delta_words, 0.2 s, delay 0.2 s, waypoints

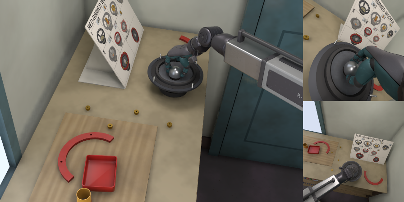R 156 967 1168, 2 100 0, -83 1 56, 42, tips 14 18 122, 25 75 123, 6 75 123, -8 28 64, -17 31 56. Base. Camera 1059, 5 70 72, 100 -7 0

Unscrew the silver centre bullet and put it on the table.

R up 1 away 1 tipnear 1 ccw 48 close 15t504528491i498484497m500484495r500500499l500500501 B500500500
